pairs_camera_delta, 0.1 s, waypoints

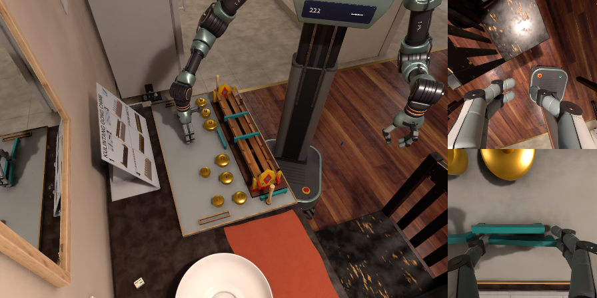R -172 -81 1377, 0 63 77, 36 72 -59, 104, tips 0 -63 147, 12 55 148, -12 61 147. L 629 -27 1097, 4 64 77, -98 -14 16, 23, tips 0 20 146, 12 -19 146, -12 -19 147. Base. Camera 1800, 0 -63 -77

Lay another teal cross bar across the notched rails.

R: position x=+0 y=+0 z=+0 rotation rx=-0.1 ry=+0.6 rz=+0.2 grip=-48 thumb thumb_x=+0 thumb_y=+27 thumb_z=+0 index index_x=+0 index_y=-20 index_z=-1 middle middle_x=+0 middle_y=-26 middle_z=+0 | L: position x=+0 y=+1 z=+0 grip=+1 thumb thumb_x=+0 thumb_y=+0 thumb_z=+0 index index_x=+0 index_y=+0 index_z=+0 middle middle_x=+0 middle_y=+0 middle_z=+0 | base forward=+0 left=+0 turn_left=+0.0
